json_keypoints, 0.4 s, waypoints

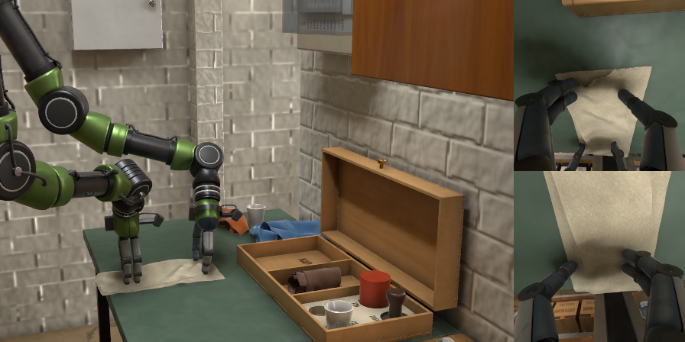R 352 60 18, 0 -2 -100, 0 -100 2, 64, tips 0 -41 146, 12 40 147, -12 40 146. L 526 46 22, -9 4 -100, -15 -99 -3, 58, tips 0 36 146, 12 -39 147, -12 -40 147. Base. Camera 109 -1396 586, 35 91 -23, 93 -36 0
{"right": {"points": [352.2, 62.0, 137.8, 352.4, 101.7, 17.0, 352.4, 17.8, 18.6], "thumb": [0.0, -41.2, 145.6], "index": [11.5, 39.6, 146.8], "middle": [-11.5, 39.9, 146.4]}, "left": {"points": [536.4, 41.7, 141.5, 520.3, 7.6, 21.1, 531.7, 85.0, 23.1], "thumb": [0.0, 35.7, 145.7], "index": [11.5, -39.5, 146.5], "middle": [-11.5, -39.7, 146.7]}, "base": [0.0, 0.0, 0.000]}

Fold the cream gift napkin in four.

{"right": {"points": [351.6, 62.3, 137.5, 351.7, 102.1, 16.6, 351.8, 17.0, 18.5], "thumb": [0.0, -41.3, 144.6], "index": [11.5, 40.0, 146.8], "middle": [-11.5, 40.2, 146.4]}, "left": {"points": [536.6, 41.9, 135.5, 519.9, 7.7, 15.2, 532.0, 84.9, 16.9], "thumb": [0.0, 35.9, 145.6], "index": [11.5, -39.6, 146.5], "middle": [-11.5, -39.8, 146.6]}, "base": [0.4, 0.1, 0.000]}
